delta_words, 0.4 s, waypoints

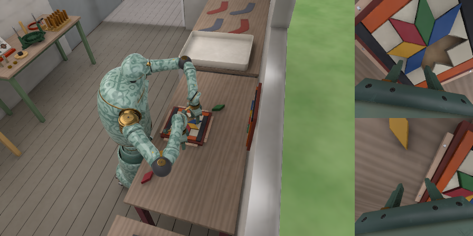R -78 1183 863, 0 100 0, -27 0 96, 56. L 10 1189 1062, 0 100 0, -45 0 89, 56. Base. Camera 1242, -7 74 67, 100 9 0

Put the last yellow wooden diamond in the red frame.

R up 1 away 1 tipaway 0 L right 22 up 18 away 35 tipaway 1 ccw 1 B500500500
